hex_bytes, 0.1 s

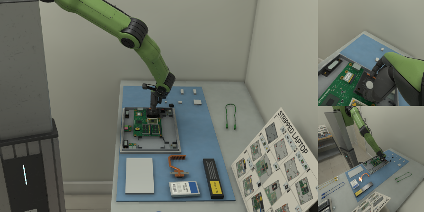R 4 935 1611, -15 99 -1, -5 1 100, 25, tips 15 20 124, 16 75 125, 6 44 63, -10 42 56. Base. Camera 978, 2 49 87, 100 -4 0

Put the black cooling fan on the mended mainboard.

8008088227DA7DC7EEE65800800800800800800800800800800800800800800800
